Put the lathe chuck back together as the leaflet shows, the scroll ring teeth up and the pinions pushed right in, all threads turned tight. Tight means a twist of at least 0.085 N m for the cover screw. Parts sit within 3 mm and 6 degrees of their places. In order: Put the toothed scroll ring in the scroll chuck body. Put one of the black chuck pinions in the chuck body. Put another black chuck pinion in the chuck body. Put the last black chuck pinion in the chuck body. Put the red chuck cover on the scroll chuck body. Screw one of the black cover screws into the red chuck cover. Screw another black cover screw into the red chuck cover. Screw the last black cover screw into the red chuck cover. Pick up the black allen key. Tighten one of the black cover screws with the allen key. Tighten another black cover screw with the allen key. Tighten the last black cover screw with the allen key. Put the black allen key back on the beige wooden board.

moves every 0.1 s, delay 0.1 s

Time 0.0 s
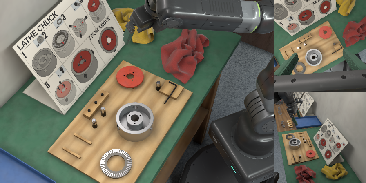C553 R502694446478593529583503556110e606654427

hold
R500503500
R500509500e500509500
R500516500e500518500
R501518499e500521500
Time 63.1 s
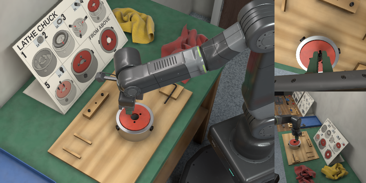C553 R491765428500600500512500599009e574665423

hold
R500499500500500500500
hold
R501499500
hold
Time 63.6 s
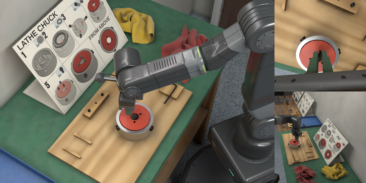C553 R491765429500600500511500599009e573665423

R501500500
R501502500
R501504500
R500504500
R500504500
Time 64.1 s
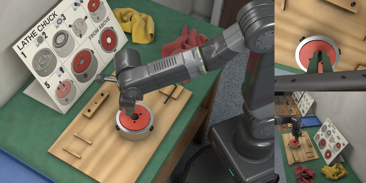C553 R491766429500600500511500599009e573665423

R501504500
R501504500
hold
hold
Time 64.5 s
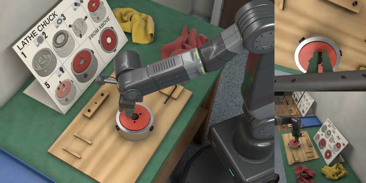C553 R491768428500600500511500599009e572666423

R501500500500525500500
R501500501500549500500
R501500501500558500500
R501500501500559500500
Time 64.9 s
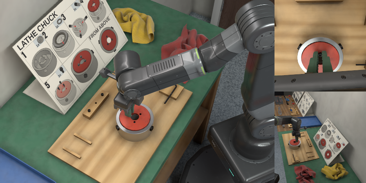C553 R491768428500600500555500584009e572666423

R501500501500559500500
R501500501500559500500
R501500501500559500500
R501500501500560500500
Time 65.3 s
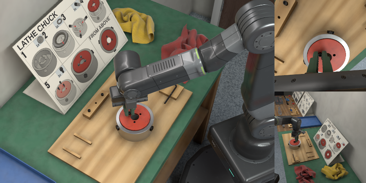C553 R490768428500600500599500510009e572666423

R501500501500560500500
R501500501500559500500
R502500501500559500500
R502500501500559500500
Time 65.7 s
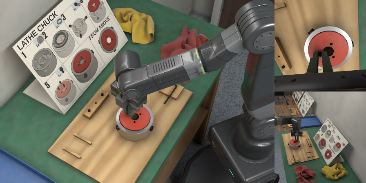C553 R490768428499600500570500429009e572666423

R502500501500559500500
R502500501500559500500
R502500501500559500500
R502500501499559500500
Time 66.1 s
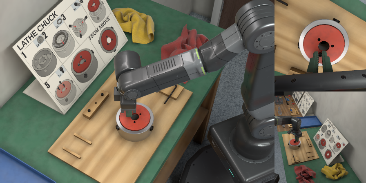C553 R490768428499600500489500401009e572666423

R502500501499559500500
R502500501500560499500
R502500501500560499500
R502500500500559500500
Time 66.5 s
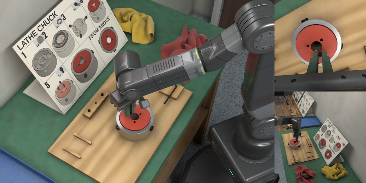C553 R490768429500600500415500447009e572666423

R502500500500559500500
R502500500500559500500
R502500500500559500500
R501500500500559500500
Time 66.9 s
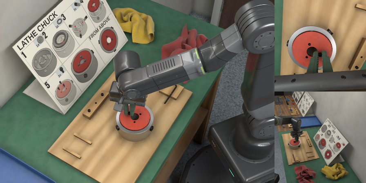C553 R490768429500600500402500522009e572666423

R501500500500559500500
R501500500500555501510
R501500500500535501507
R501500500500513500500
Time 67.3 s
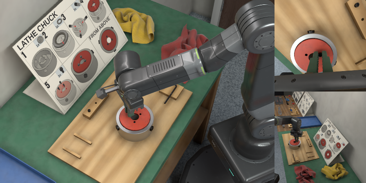C553 R491768428500600500459500591009e572666423

hold
R501500500500496500500
R501499500500475500500
R501499500500453500500
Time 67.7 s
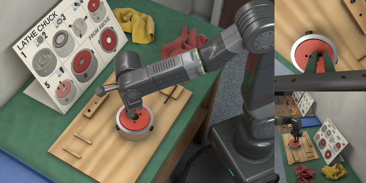C553 R491769429500600500457500590016e572666423

R500499500500442500500
R500500500500441500500
R501500500500441500500
R501500500500441500500
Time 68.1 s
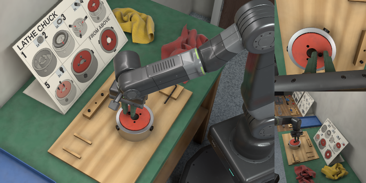C553 R490768429500600500404500528016e572666423

R501499500500440500500
R501499500500440500500
R501499500500441500500
R501500500500441500500
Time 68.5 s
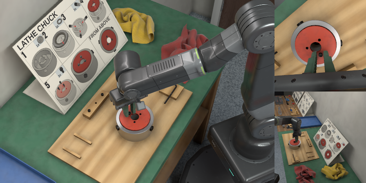C553 R491768429500600500418500442016e572666423

R500500500500441500500
R501500500500441500500
R501499500500441500500
R501499500500441500500
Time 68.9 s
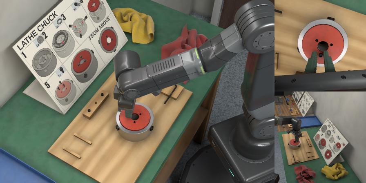C553 R491769429500600500494500400016e572666423

R500499500501441500500
R501500500501441500500
R501500499500440500500
R501499500500440500500
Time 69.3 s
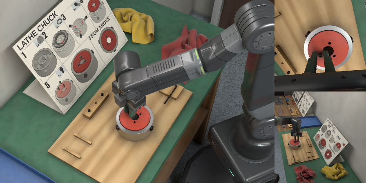C553 R491768429500600500565500424016e572666423

R501499500500441500500
R501499500500441500500
R500500500500441500500
R500500500500441500500
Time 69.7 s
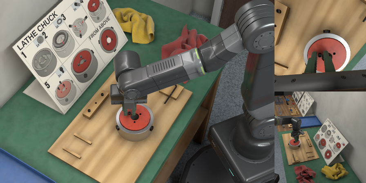C553 R491768429500600500600500504016e572666423

R501499500500441500500
R501499500500441501500
R501499500500441501500
R501500500500445500484
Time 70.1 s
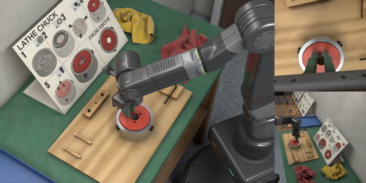C553 R491768429500600500551500586016e572666423

R501500500500465500500
hold
R501499500500498500500
hold
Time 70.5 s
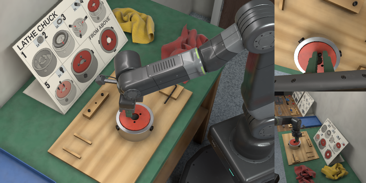C553 R491768429500600500511500599013e572666423

hold
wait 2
R501499500500525500500
R501499500500550500500
R501499500500559500500
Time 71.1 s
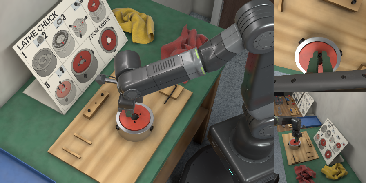C553 R491768428500600500525500597009e572666423

R501499501500559500500
R501499501500559500500
R501499501500559500500
R501499501500559500500
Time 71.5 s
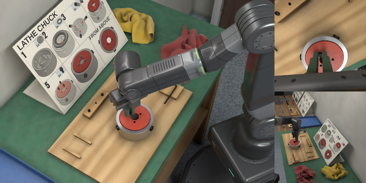C553 R490768428500600500591500542009e572666423

R501499501500559500500
R501499501500559500500
R501499501500559500500
R501499501500560500500
